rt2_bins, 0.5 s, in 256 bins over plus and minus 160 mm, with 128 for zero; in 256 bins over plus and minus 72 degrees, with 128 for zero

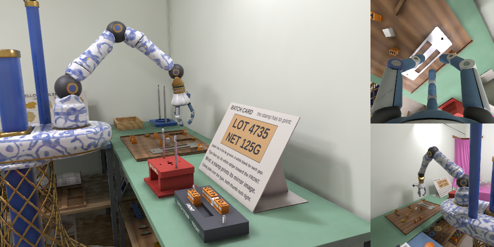R 581 11 140, 12 2 -99, 26 -97 2, 35, tips 0 -26 147, 22 13 147, -21 12 146. Base. Camera 100 -1450 422, 31 93 -18, 95 -32 -3

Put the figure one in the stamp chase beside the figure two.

0 165 229 105 126 126 147 193 128 128 128 128 128 128 128 128 128 128 128 128
